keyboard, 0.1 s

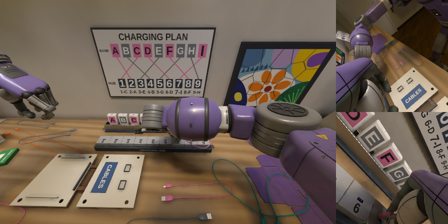R 45 378 390, 42 91 0, 16 -7 99, 0, tips 14 36 125, 16 52 126, 7 45 63, -10 43 56. L -336 189 258, 0 100 0, -99 0 16, 15, tips 17 -26 107, 18 -68 107, 6 -43 74, -10 -40 66. Base. Head 0 33. Camera 442, 0 54 84, 100 0 0

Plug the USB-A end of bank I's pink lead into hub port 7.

R> f2 s1 i1 e2
